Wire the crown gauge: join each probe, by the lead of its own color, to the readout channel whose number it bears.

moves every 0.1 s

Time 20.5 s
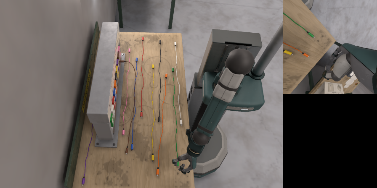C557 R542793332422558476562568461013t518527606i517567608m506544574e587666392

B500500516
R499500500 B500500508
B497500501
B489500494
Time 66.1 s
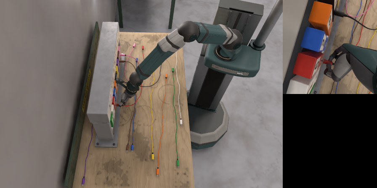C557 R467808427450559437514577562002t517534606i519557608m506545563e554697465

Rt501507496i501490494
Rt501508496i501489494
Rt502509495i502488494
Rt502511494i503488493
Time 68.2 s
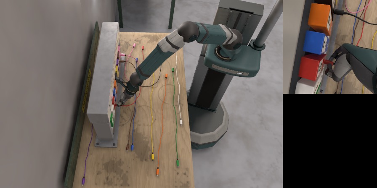C557 R464807426442554439515581556001t515535606i518557608m506545562e554698465

hold
R492498499
R492497499
R491497499
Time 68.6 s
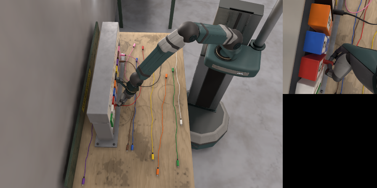C557 R464807427442554439515581556001t515535606i518557608m506545562e554698465

R491497498
hold
hold
hold
R497498499
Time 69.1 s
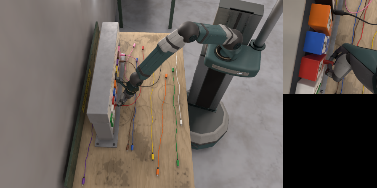C557 R464807427442554439515581557001t514535606i518557608m506545562e554698465

R502499499500500500500
R502500499
hold
R501499500
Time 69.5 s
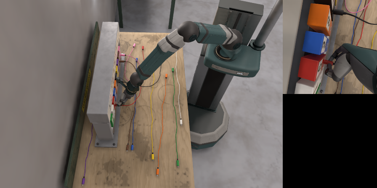C557 R464808427442554439515581556001t515535606i518556608m506545562e554697465

hold
R501500500t504517490i504483489
R500500499t501506497i501493497
Rt500499500i500501500
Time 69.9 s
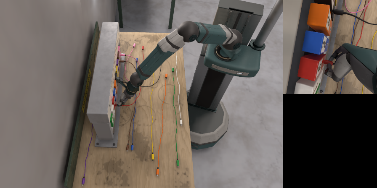C557 R465808427442554439515581556001t516534607i518557608m506545562e554697465

R499500500t500497500i500503500
R499500501t500495500i500504499
R500500501t500490501i499510499m500499505
R501499501t501493501m500499506
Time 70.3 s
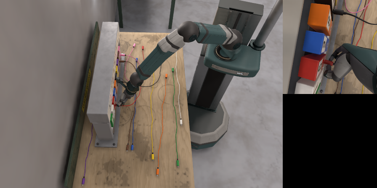C557 R464807427442554439515581556010t516529607i518562608m506544563e554697465

R503497503t501498500i499505500m500501507
R505495506m500500506
R508492509500501500500t501502499i500499500m500500505
R511489512500500501500i500499500m500499504
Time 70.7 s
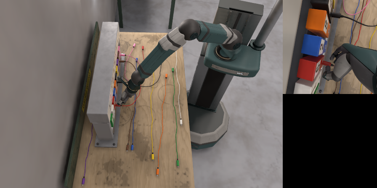C557 R467805429442554439516581556014t517526607i517567608m506544572e555694466

R515485511501496504500
R519482508502491508500
R521482503503488509500
R521484499503488509500
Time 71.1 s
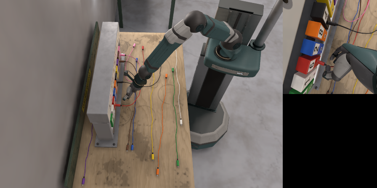C557 R474798432444550434502581559013t517527606i517567608m506543574e561685469

R522487498503488509500
R523490498503488509500
R522493500503490508500
R518497501503492506500
